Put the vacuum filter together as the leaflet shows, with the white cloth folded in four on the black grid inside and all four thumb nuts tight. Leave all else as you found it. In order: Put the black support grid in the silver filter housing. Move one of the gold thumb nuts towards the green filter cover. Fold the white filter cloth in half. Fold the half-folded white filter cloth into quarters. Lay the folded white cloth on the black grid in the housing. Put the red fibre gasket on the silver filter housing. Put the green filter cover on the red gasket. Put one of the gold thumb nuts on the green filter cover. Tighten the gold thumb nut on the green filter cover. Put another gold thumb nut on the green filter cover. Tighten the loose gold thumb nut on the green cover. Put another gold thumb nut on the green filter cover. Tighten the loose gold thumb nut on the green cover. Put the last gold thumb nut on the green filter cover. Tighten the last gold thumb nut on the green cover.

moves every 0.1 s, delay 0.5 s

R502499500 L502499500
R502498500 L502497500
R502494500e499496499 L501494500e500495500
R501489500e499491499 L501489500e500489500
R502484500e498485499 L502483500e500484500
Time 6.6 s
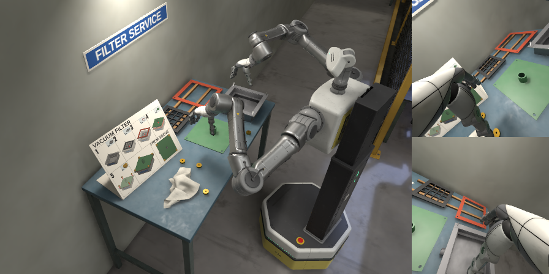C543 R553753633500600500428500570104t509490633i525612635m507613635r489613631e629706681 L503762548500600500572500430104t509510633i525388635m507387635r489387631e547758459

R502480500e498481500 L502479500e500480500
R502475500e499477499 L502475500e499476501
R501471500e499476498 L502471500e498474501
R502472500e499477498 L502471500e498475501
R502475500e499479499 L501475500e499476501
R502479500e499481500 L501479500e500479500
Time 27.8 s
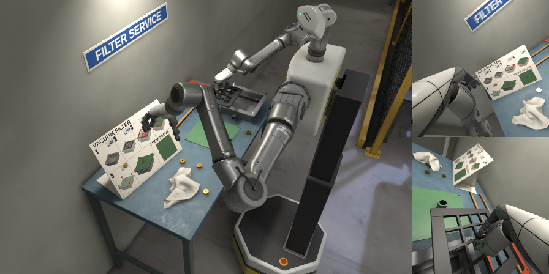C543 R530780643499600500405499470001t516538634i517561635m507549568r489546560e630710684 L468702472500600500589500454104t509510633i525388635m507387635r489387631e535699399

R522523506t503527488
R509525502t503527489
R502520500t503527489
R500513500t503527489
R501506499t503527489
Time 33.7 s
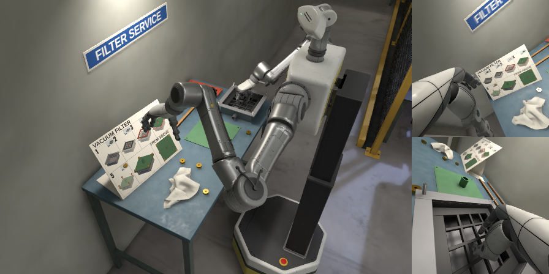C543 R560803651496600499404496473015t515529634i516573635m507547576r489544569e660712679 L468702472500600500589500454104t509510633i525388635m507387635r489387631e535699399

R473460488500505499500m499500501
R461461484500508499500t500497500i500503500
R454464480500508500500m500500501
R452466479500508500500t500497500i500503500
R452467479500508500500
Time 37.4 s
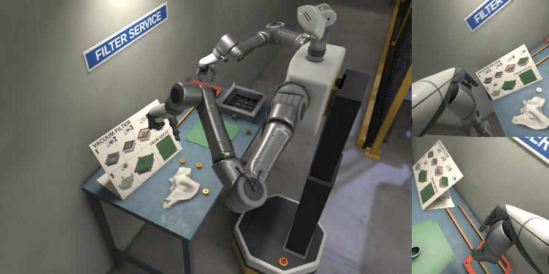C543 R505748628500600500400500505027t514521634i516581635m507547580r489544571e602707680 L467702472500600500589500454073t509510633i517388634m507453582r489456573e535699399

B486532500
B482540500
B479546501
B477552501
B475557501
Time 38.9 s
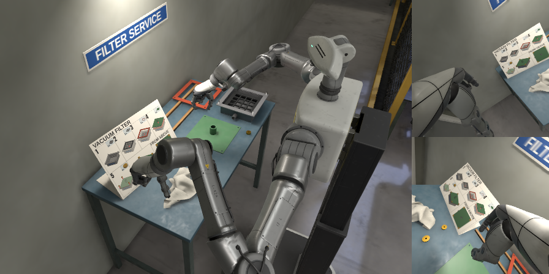C543 R500748558500600500400500505027t514521634i516581635m507547580r489544571e597707611 L463702402500600500589500454073t509510633i517388634m506453580r489456572e531699330

B481544501
B484537501
B487529500
B491521500
B494512500
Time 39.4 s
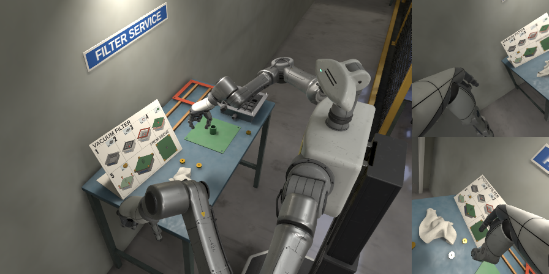C543 R498748528500600500400500505027t514521634i516581635m507547580r489544571e595707584 L461702371500600500589500454073t509510633i517388634m506453580r489456572e529698302

hold
hold
hold
hold
hold
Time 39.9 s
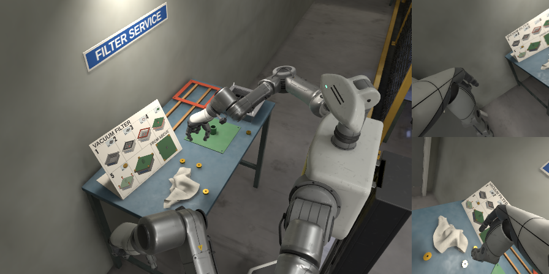C543 R497748511500600500400500504027t514521634i516581635m507547580r489544571e594707565 L460702354500600500589500454073t509510633i517388634m506453580r489456572e528698283

hold
hold
hold
hold
hold
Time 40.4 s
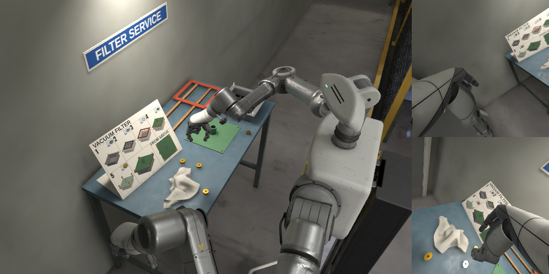C543 R497748511500600500400500504027t514521634i516581635m507547580r489544571e593707563 L460702354500600500589500454073t509510633i517388634m506453580r489456572e528699282

hold
hold
hold
hold
hold
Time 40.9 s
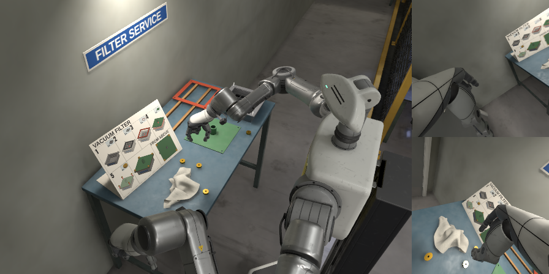C543 R497748511500600500400500504027t514521634i516581635m507547580r489544571e593707563 L460702354500600500589500454073t509510633i517388634m506453580r489456572e528699282

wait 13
R502501500500499500500
R503508497500496500500
R505519493500491500500
R508536486500483500500
R511550481500476500500t500501500i500499500
R513557478499472501500
R513558478499472501500t500500501
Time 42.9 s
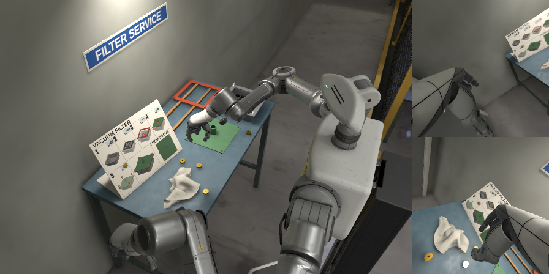C543 R497749510500600500400500503027t514521634i516581635m507547580r489544571e594707563 L460702354500600500589500454073t509510633i517388634m506453580r489456572e528699282

R512558480499474501500
R510556483500477500500t500501500i500499500
R507552489499485500500e494516491
R504546495e497520490
R503535498e500519491
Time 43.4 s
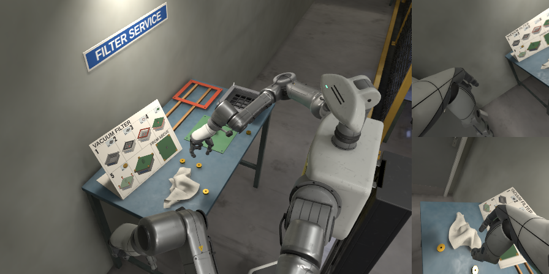C543 R501771502501600500406501467026t514521634i516580635m507547580r489544571e597718561 L460702354500600500589500454073t509510633i517388634m506453580r489456572e528699282

R502523500
R501511500
hold
hold
hold
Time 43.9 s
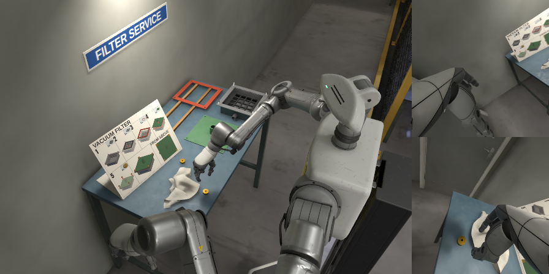C543 R504795496501600500418501443025t514522634i516580635m507547580r489544571e596725557 L460702354500600500589500454073t509510633i517388634m506453580r489456572e528699282

hold
hold
R502499501
hold
hold
hold
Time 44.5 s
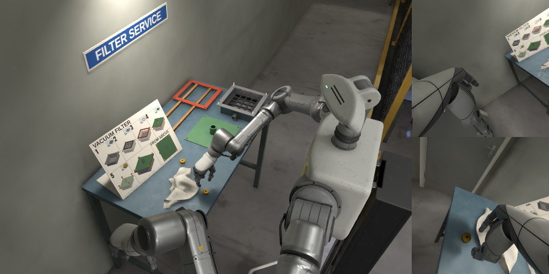C543 R504802495500600500418500443025t514522634i516580635m507547580r489544571e596729556 L460702354500600500589500454073t509510633i517388634m506453580r489456572e528699282

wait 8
R503502497
R504505493
R505511488
R506516486
R505518490
R503516496
R501512500
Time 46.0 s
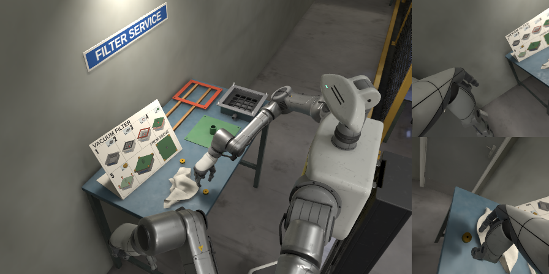C543 R505803494500600500418500443025t514522634i516580635m507547580r489544571e597730555 L460702354500600500589500454073t509510633i517388634m506453580r489456572e528699282

R501507501
R501503501
hold
hold
hold
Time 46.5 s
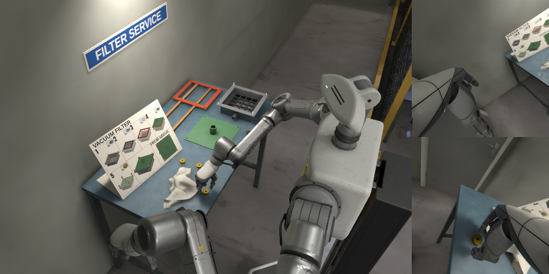C543 R506811490500600500418500443025t514522634i516580635m507547580r489544571e597736551 L460702354500600500589500454073t509510633i517388634m506453580r489456572e528699282

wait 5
Rt500502500i500498500
Rt501505500i500495500
Rt501508500i500492500
Rt502510500i500490500
Rt501505500i500494500
Rt500504499i500495499m500500499
Rt501510497i502489497m500500496r500500497
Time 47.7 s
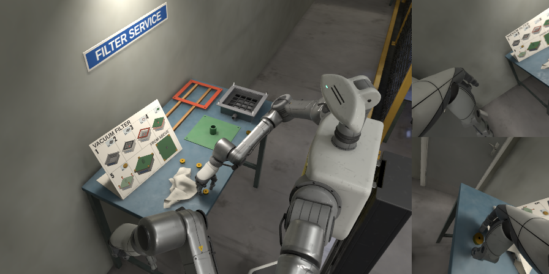C543 R506812490500600500418500443022t514524634i516578635m507547580r489544571e597737551 L460702354500600500589500454073t509510633i517388634m506453580r489456572e528699282

Rt501516495i502484495
Rt501515495i502485495m500500497r500500497
Rt501516496i502483495m500500497r500500497
Rt501516496m500500497r500500497
Rt501511497i502489497m500500497r500501497
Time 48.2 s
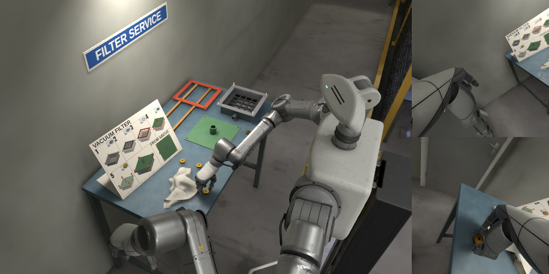C543 R506812490500600500418500443012t515531634i516571636m507547579r489544570e597737551 L460702354500600500589500454073t509510633i517388634m506453580r489456572e528699282

Rt500507498i501493498m500500497r500501497
Rt500507498m500500497r500501497
Rt500507498m500500497
Rt500508498m500501497r500501498
Rt500508498
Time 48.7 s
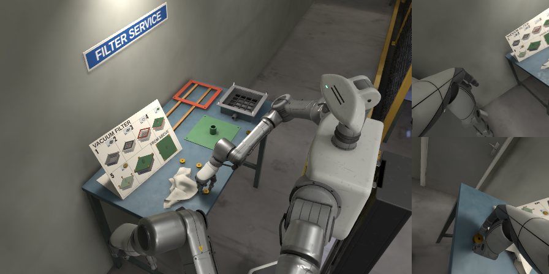C543 R506812490500600500418500443011t515531634i516570635m507547574r489544565e597737551 L460702354500600500589500454073t509510633i517388634m506453580r489456572e528699282

Rt500508498
Rt500508498
Rt500508498
R502498500t500508498
R502493500t500508498
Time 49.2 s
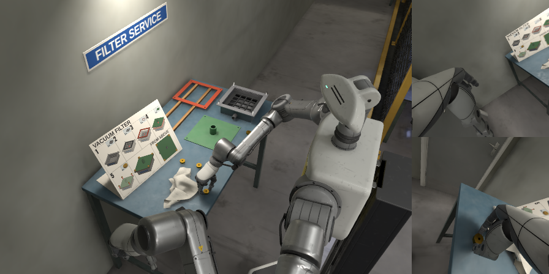C543 R506812490500600500418500443012t515531634i516570635m507548569r489546561e597737551 L460702354500600500589500454073t509510633i517388634m506453580r489456572e528699282

R502485502t500508498
R503475506t500508498
R507470514500502500500t500508498
R515478531500506500500t500508498
R522489547500509500500t500509498i502491498
R527497555500510500500t500511497i502489497
R527499557500510500500t500513497i502487497m500500499
R527500556500510500500t501515496i502486496
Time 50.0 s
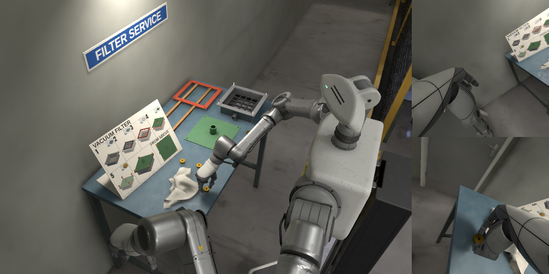C543 R506806491500600500418500443012t515531634i516570635m507548569r489546561e598734553 L460702354500600500589500454073t509510633i517388634m506453580r489456572e528699282

R524502553500510500500t501514497
R520511541500508500500t500509498i501491497r500501499
R513520527500505500500t500507499i501492498
R507524513t500508498
R503522504t500508498i501493498m500500501r500499501
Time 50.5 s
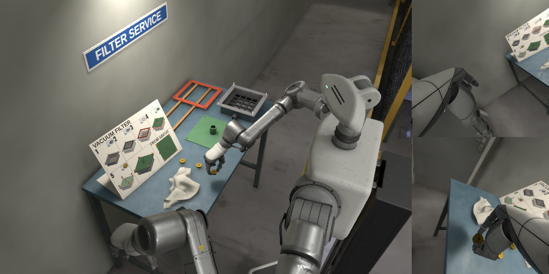C543 R518800516500600500410500457011t515531634i517570635m507548568r489546561e618722563 L461702354500600500589500454073t509510633i517388634m506453580r489456572e528699282

R501515500t500510498i501491498
R501508499t500507498i501492498
Rt500507498
Rt500507498
Rt500507498
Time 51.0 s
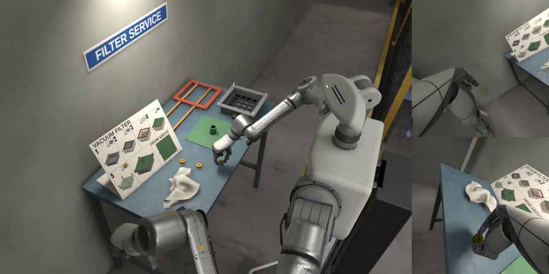C543 R525807532500600499406500466012t515531634i517570635m507548568r489547560e625721563 L461702354500600500589500454073t509510633i517388634m506453580r489456572e528699282

Rt500507498
Rt500507498
Rt500507498
Rt500508498e496498501
Rt500508498
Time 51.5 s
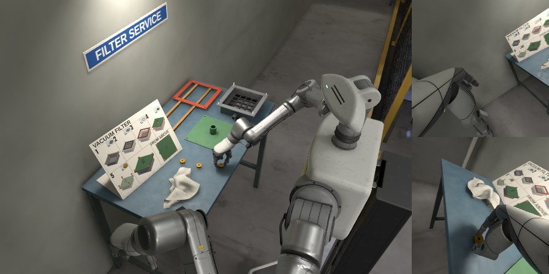C543 R525812532500600500406500466012t515531634i517570635m507548569r489546561e625724562 L460702354500600500589500454073t509510633i517388634m506453580r489456572e528699282

Rt500507499
R501500500t500507499
Rt500508498
Rt500508498
Rt500508498
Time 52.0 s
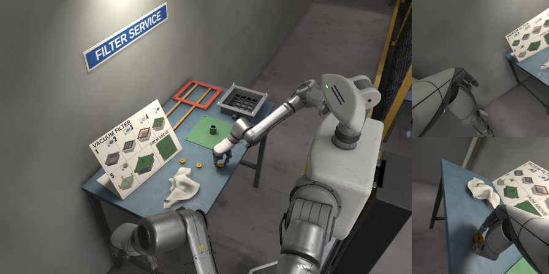C543 R525812532500600500406500466012t515531634i517570635m507548569r489546561e625724562 L460702354500600500589500454073t509510633i517388634m506453580r489456572e528699282

Rt500508498
Rt500508498
Rt500508498
Rt500508498
Rt500508498
Rt500508498
Rt500508498
Rt500508498
Rt500508498
Rt500508498
Rt500508498
Rt500506499i500494499 L502500501t500498501i499502501
Rt500502500i500498500 L502505508500499500500t500499500i500501500
R501499500t500499500i501500500 L502511518500498500500t501497500i500503501
R501495500i501500500 L502521533500497500500
R501489500t500499500i500501500 L502530546500496501500t500500501i500504501
R500481500 L503535553500495501500t500498501
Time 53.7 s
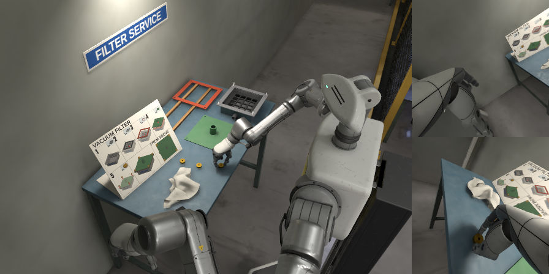C543 R525812532500600500406500466012t515531634i517570635m507548569r489546561e624724562 L460702354500600500589500454073t509510633i517388634m506453580r489456572e528699282

R500474500t500501500i500500499m500500501r500500501 L504535553501495501500i500503500e469477518
R497473497500501500500t500497500i500503500m500499506r500498505e500489504 L504531546501496501500i500504500e466497522
R494478493500502500500t499494500i499506500r500498507e495493502 L503526539502497501500t500499500e464535528
R491482490500503500500m499500507r500498507 L502523535502497500500e464566538
R486485487500504500500t500499500i500501500m499500506r500499505 L502525537502497500500t501498500i500503500e466566545
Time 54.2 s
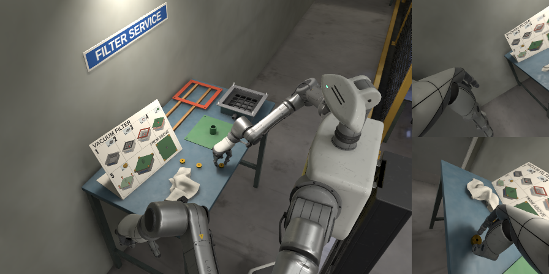C543 R525808532500600500406500466015t515529634i517572636m507548569r489546561e625722563 L461715372501600499591499460068t509507634i516393636m506453580r489456572e521690285

R478490480500506500500t500498500i500502500m500500502 L502531546500496500500t501497500e466555550
R471495474500507500500m500500502 L503535554500495501500t501494500i500504500
R468498471500508500500i500502500m500500502r500500501 L503537558500495501500t501492500i500503500
R468497471500508500500t500498500 L504538557500495501500t502491500i500504500
R468496470500508500500i500502500 L504538556500495500500t501497500i500504500
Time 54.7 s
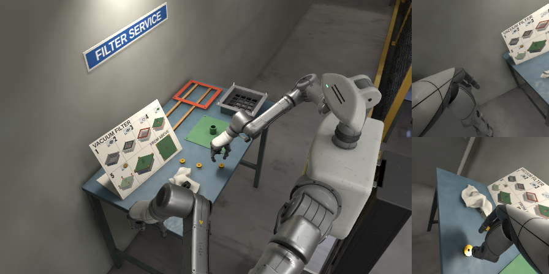C543 R520797528500600500405500470022t514524634i516577635m507547577r489543569e623719564 L461729392501600500594499466063t510505634i516398636m506453580r489456572e504706300

R469497471501508501500t500498500 L504538555501495500500t501497500i500504500
R471500473501508501500 L503538555501495501500t501497500i500504500
R477502478500506501500 L503538556501494501500i500504500e498525557
R487505488500503500500 L503538556500494501500t501497500i500504500
R497506496 L502538556500495500500t501495500i500504500
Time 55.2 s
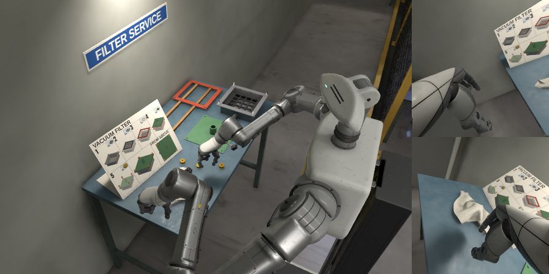C543 R504796514501600500401501483025t514522634i517580636m507547580r489543571e608732557 L462748421501600499597499475049t511494634i516405636m506453580r489456572e491728330

R501504500 L503538554501495500500t501497500i500504500
R502501500500500501500 L502538548501495501500t501496500i500504500
R501499499 L502540538501496501500i500505500e510512537
L501541527501497501500t501496500i500505500e510511525
L500543514t500498500e511512512
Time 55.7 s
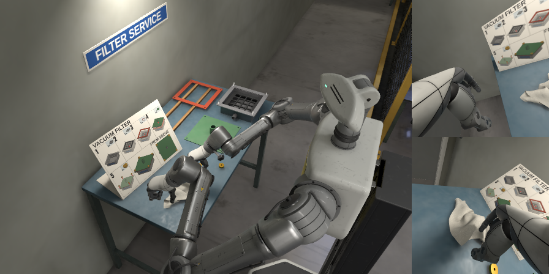C543 R494798505501600500400501492027t514521634i516581636m507547580r489543571e598740549 L463768450501600499599499484041t512490634i517411636m506453580r489456572e491740360

L499541504t500498500e511513503
L499532499t500498500e509510499
L500520497t501497500e506506498
L500510497t500501500i500501500
Lt500496499i500506499m500500499r500500499
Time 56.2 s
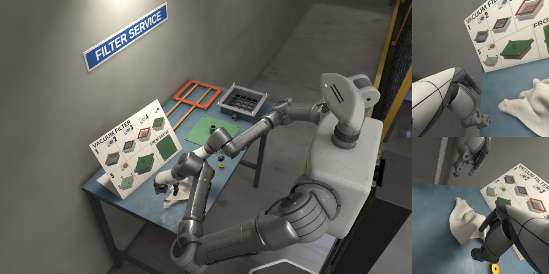C543 R495798506500600500400500492027t514521634i516581636m507547580r489543571e598740549 L464786468500600499600500490033t513485634i517417636m506453580r489456572e495746376

Lt500499500i499501500m501500500
Lm500500501
Lt500499500m500500501
Li500499500
L501498498
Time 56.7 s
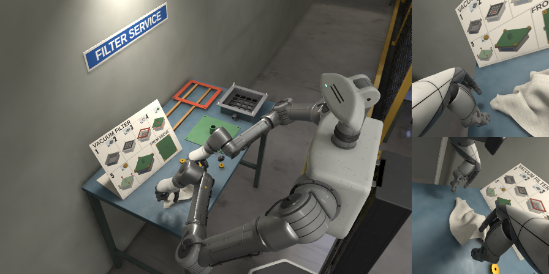C543 R494798506500600500400500492027t514521634i516581636m507547580r489543571e598740549 L463798468500600500600500490031t513483634i517419636m506453580r489456572e498750377

L501498497
hold
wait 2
R501502495 L501502503
R501507491 L501507507
R501514487 L502514511
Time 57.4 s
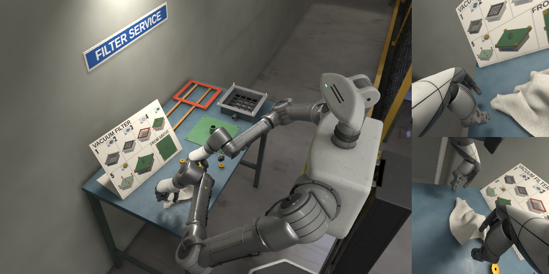C543 R494798506500600500400500492027t514521634i516581636m507547580r489543571e598740549 L463798468500600500600500490028t514480634i516419636m507453581r489456571e499750377

R502519485 L503519513
R502520488e498511490 L502519509
R502518494 L501516504
R501515498 L500515500
R501514499 L501514500
R501510499 L501510499
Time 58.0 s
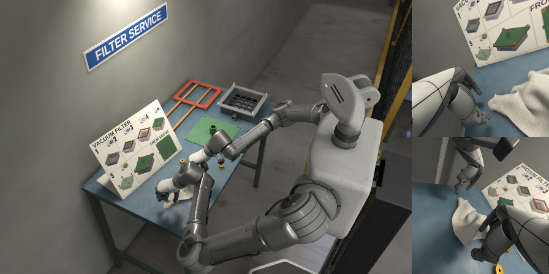C543 R494801503500600500400500492027t514521634i516581636m507547580r489543571e598743546 L463801471500600500600500491028t514480634i516419636m507453581r489456571e500751379

R501506500 L501506499
R500502499 L501503499
L501501499
hold
hold
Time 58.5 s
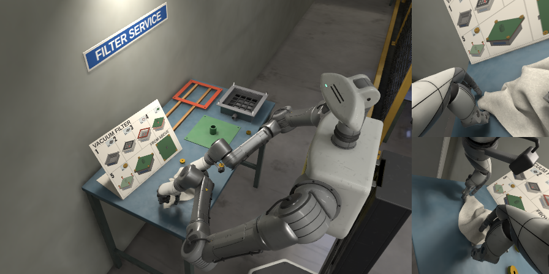C543 R495811500500600500400500492027t514521634i516581636m507547580r489543571e598748542 L464811473500600500600500490028t514480634i516419636m507453581r489456571e503754383

R501500499
R501502499 L501500499
Rt501504500i500496500 Lt500497501i500505500
Rt501506500i500495500 Lt501496501i500506500
L500501499t501496500i500506500
R501502500t501505500i500494500 Lt501494500i500507500
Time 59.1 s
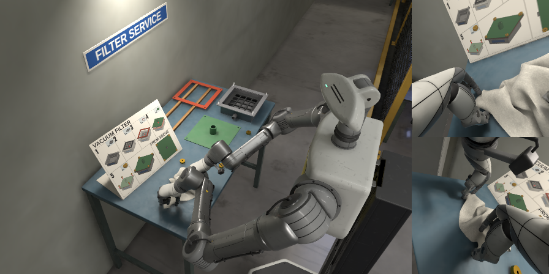C543 R495812500500600500400500492027t514521634i516581636m507547580r489543571e598749542 L464812473500600500600500490028t514480634i516419636m507453581r489456571e503754383

Rt501504500i500494500 Li500507500
R501503500t501504500i500494500 Lt501495500i500508500
Rt501504500i500493499 Lt501495500i501508499
Rt500504500i500493499 Lt501495500i501509499
Rt500504500i500493499 L501501499t501495500i501508499
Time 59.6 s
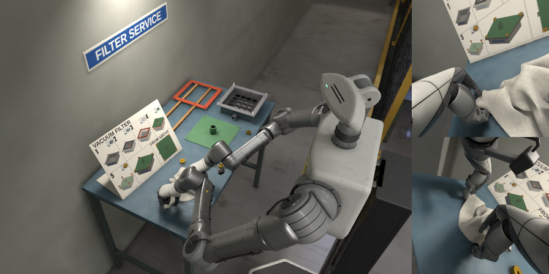C543 R495812500500600500400500492020t515526634i516578636m507547580r489543571e598749541 L464812473500600500600500490021t514475634i516423636m507453581r489456571e503754383

Ri500495500 Lt501495500
R501502499t501504500i501496500 Lt501495500i500505500
Rt501504500i501496500 Lt501494499i500504500
Rt501505500i501495500 Lt501494499i500505500
Rt501505500i500495500 Lt501494500i501505500
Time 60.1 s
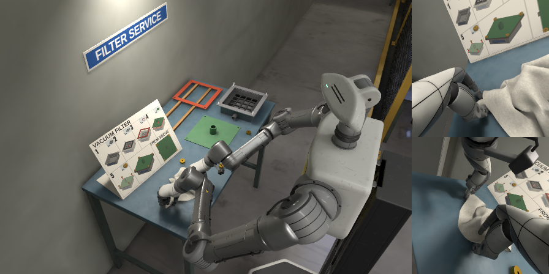C543 R495812500500600500400500492010t515532634i516570635m507547580r489543571e598749541 L464812473500600500600500490008t515468635i517435635m507453581r489456571e503754383

Rt501506500i500495500 Li501505500
Rt501505500i501494500 Lt501496500i501506499
R502503500t501505500i501493500 Lt501494500i501507499
Rt501505500i501492499 Lt501494500i501507498
Rt501505500i501491498 Lt501493498i501508498m500500499
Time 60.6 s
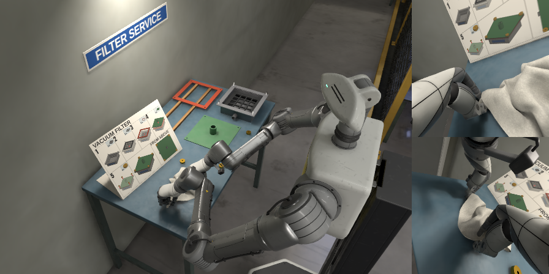C543 R495812500500600500400500492003t516537635i517565636m507547580r489543571e598749542 L464812473500600500600500490000t517461634i517440636m507453581r489456571e503754383

Rt501505500i501491498 Lt502480493i503520492m500500497r500500498
Rt501507500 Lt504470487i506530486m500500496r500500497
Rt501508497i502489497 Lt504467485i504534483r500500497
R502502500t502520492i504476491m500500497r500501497 Lt504467485m500500497r500500497
Rt504531485i507466484r501500497 Lt504467485i505532483m500500497r500500497
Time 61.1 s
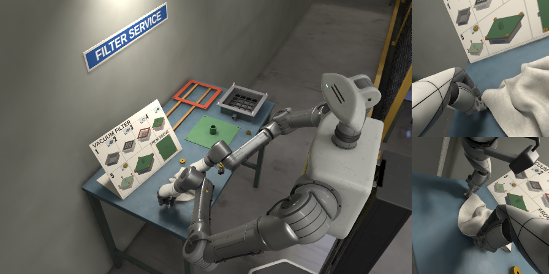C543 R494812500499600500400499492000t517543635i517560637m507547580r489543571e598749541 L464812473500600500600500490000t517460636i518442636m507453580r489456571e503754383

Rt504534484i506464482m500500496r500500497 Lt504465485i505532483m500500497r500499497
R501503499t504533484m500500497r500500497 Lt504465485m500500497r500499497
Rt504533484m500500497r500500497 L501501499t505465485m500500497r500499497
Rt504533484m500500497r500500497 Lt505465485m500500497r500499497
R501503500t504533485m500500497r500501497 Lt505466485m500500497
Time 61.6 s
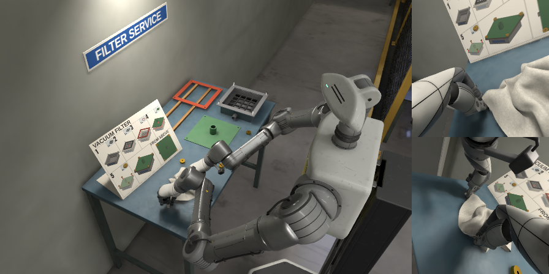C543 R495812500500600500400500492000t517545635i519559637m507547578r489544569e598749542 L464812473500600500600500490000t517459635i519445636m507453575r489456567e503754383

Rt504533485m500500497r500501497 Lt505466484m500499497r500499498
Rt504533485m500500497r500501497 Lt505466484r500499499
Rt504533484m500500497r500501498 Lt505466484m500499499r500499499
R501501500t504533484m500501497r500501498 L501500499t505466485
R501497500t504533484r500502499 L501495499t505466485
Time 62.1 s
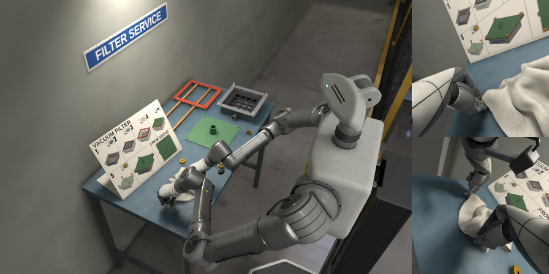C543 R495812500500600500400500492000t518545635i518559637m507547573r489544565e598749541 L464812473500600500600500490000t517459636i519444636m507453571r489455562e503754383

R501490500t504533484 L501488499t505466485
R501479499t504533484 L500478499t505465485
R501470499t504533484 L501470499t505465485
R500466500t504533484 L500467499t505465485
R498466501t504533484 L498466499t505466484e488488501
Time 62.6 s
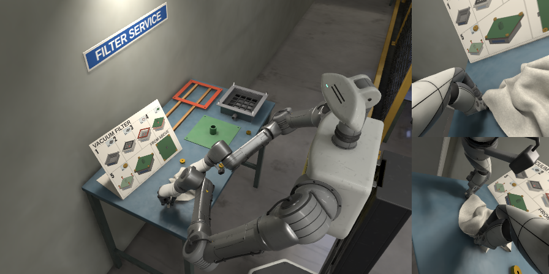C543 R495812500500600500400500492000t518546635i518559637m507548568r489546560e598749542 L464812473500600500600500490000t517459635i519445636m507452568r489453560e503754383

R494465503500502500500t504533484 L494465498500502500500t505466484
R491464505500504499500t504533484 L491463497500504500500t505466484
R485459508500506499500t504533484e481479508 L487460496500507500500t505466485
R482456511500508500500t504533484e478478507 L483457495500509499500t505466485
R479455514500510500500t504533484e477478505 L480456494500510499500t505466485
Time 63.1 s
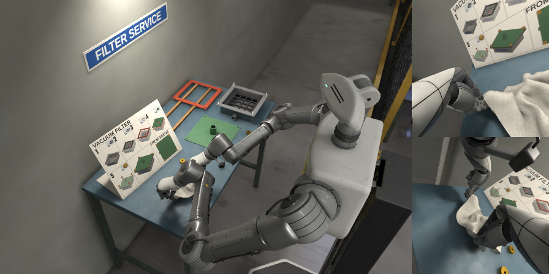C543 R494798500500600500400500492000t518546635i518559637m507548568r489547560e597743546 L464798473500600500600500490000t517459636i519444636m507452568r489453560e500751382

R478456514500510500500t504533484 L479456494500510500500t505466485
R477456514501509500500t504533484 L479456494500510500500t505466485
R477457515501509500500t504533484 L479457494500510500500t505466485e481471492
R477456515500510500500t504533484 L479456494500510500500t505466485
R478456514500510500500t504533484 L479456494500510500500t505466485
